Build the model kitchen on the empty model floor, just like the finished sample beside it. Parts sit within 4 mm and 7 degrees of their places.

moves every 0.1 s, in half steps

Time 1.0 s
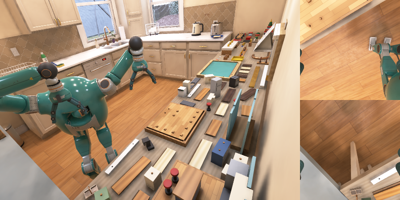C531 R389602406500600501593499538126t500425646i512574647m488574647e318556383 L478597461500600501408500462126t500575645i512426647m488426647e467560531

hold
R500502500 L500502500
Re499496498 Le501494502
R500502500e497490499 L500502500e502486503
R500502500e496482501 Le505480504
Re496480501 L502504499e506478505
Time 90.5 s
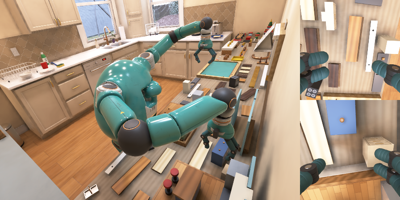C531 R552629355500600500574499433068t500457645i512542646m488541646e483572324 L582591506500600500419500558056t500538639i512465636m488465637e539554563

R501492497500506500500
R504478495500514500500t500509500i500493500m500493500
R506456491500530500500t500504500i500496500m500497500
R506438488500548500500t500508500i500493500m500493500
R510438483500564500500t500499500i500500501m500500501
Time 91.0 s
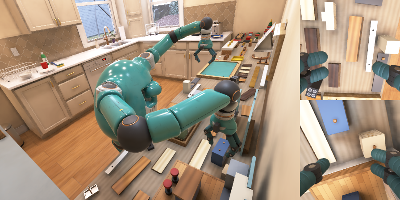C531 R553620353500600499557499418056t500463645i512536646m488536646e483568325 L582591506500600500419500558057t500538635i512464636m488464637e539554563

R514452481503576501500i500501500m500501500
R514472478503582501500i500502500m500502500
R514490478500582500500e503486505
R512498479500582500500
R512498479500584500500
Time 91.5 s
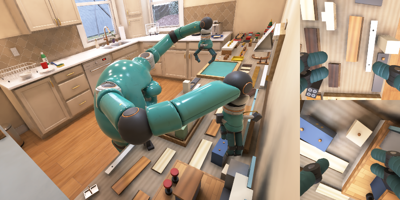C531 R556613347500600500485500401058t500462645i512537647m488537646e485564326 L582591506500600500419500558057t500538635i512464636m488464637e539554563

R509502482500576500500 L500502500
R505502487500568500500
R502506492500550500500
R499514496500532500500
R501534497500516500500
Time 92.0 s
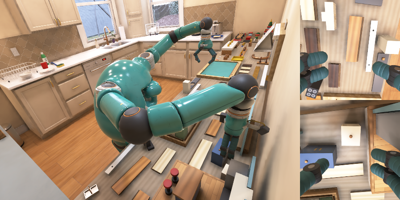C531 R558614344500600500435500424058t500462645i512537647m488537646e485564326 L582591506500600500419500558057t500538635i512464636m488464637e539554563

R500556500
R500576500
R500586500500500500500
R503586498
R507578495t500501500i500498500m500498500
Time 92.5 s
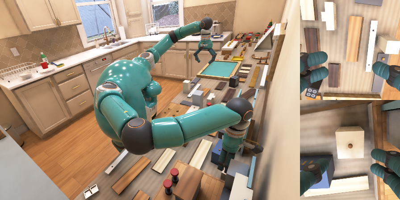C531 R558635344499600500434500425058t500462645i512537647m488537646e485573325 L582591506500600500419500558057t500538635i512464636m488464637e539554563

R505558494t500503500
R503538498t500501500i500499500m500499500
R502520499t500505500i500495500m500495500
Rt500505500
Ri500495500m500495500
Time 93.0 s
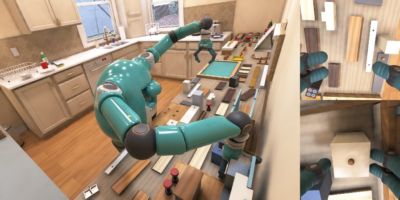C531 R559644343500600500434500425050t500466645i512533647m488533647e486578325 L582591506500600500419500558057t500538635i512464636m488464637e539554563

Rt500505500i500495500m500495500
Rt500505499i500496499
Rt500513497i500490498m500490498
Rt500520494i500485496m500486496
Rt500517495i500487497
Ri500486497m500487497
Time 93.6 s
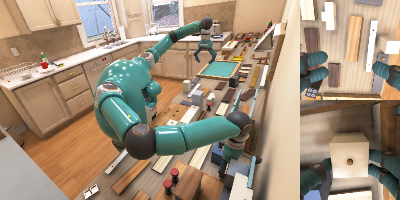C531 R559644343500600500434500425043t500470645i512530646m488530646e486578325 L582591506500600500419500558057t500538635i512464636m488464637e539554563

Rt500515496i500488497m500488497
Rt500514497i500488498m500489498
Rt500513497i500489498
Ri500490498m500490498
R500490500t500512497
R497474502m500491498
R497448507
R497426514500498500500i500491498
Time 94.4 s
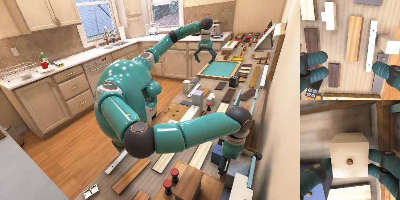C531 R558638344500600500434500425043t500470645i512530646m488530646e486575325 L582591506500600500419500558057t500538635i512464636m488464637e539554563

R495412535500494500500e505454507
R493406561500492500500
R490418587500488500500
R485438609501484502500
R482462622501482502500
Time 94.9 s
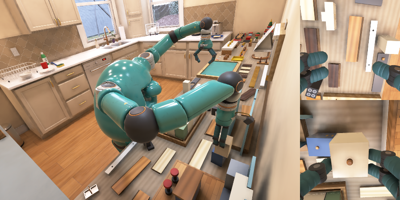C531 R556616362500600500441500419043t500470645i512530646m488530646e489565329 L582591506500600500419500558057t500538635i512464636m488464637e539554563

R481484625500482500500
R481498625500482500500
R481500625500484500500
R481500625501482502500
R481500625501482502500e555490559
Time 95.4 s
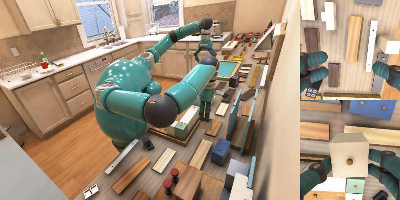C531 R551614396500600499455499410043t500470645i512530646m488530646e503563340 L582591506500600500419500558057t500538635i512464636m488464637e539554563

R482502615500484500500
R484500603500486500500
R489500576502490499500
R494500548502492499500
R497500524
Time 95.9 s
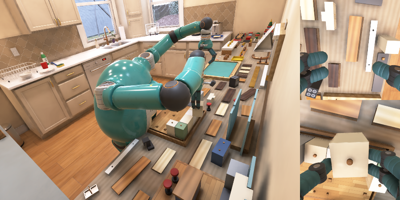C531 R547614421500600499466499406043t500470645i512530646m488530646e514561354 L582591506500600500419500558057t500538635i512464636m488464637e539554563

hold
hold
hold
B495501495
B483502483
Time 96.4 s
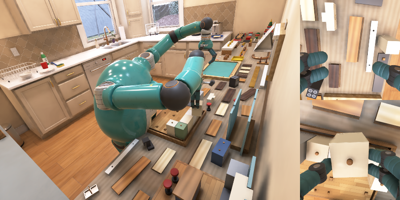C531 R546614421500600500466500406043t500470645i512530646m488530646e513561355 L582592505500600500419500559057t500538635i512464636m488464637e539554563

B467505468
B454507456
B446509449
B444509446
B447509448
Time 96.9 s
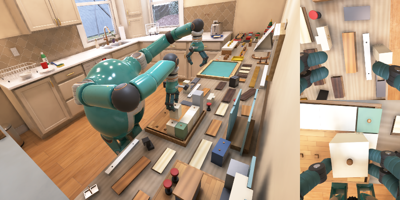C531 R515614420500600500450500414043t500470645i512530646m488530646e475561359 L565591496500600500431500572057t500538635i512464636m488464637e534554561

B454508454
B465506466
B479503480
hold
hold
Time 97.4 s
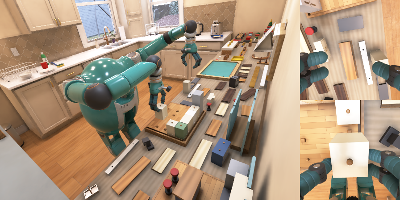C531 R500614422500600499442500418043t500470645i512530646m488530646e449562366 L556591493500600500438500578057t500538635i512464636m488464637e531554560

hold
hold
hold
hold
hold
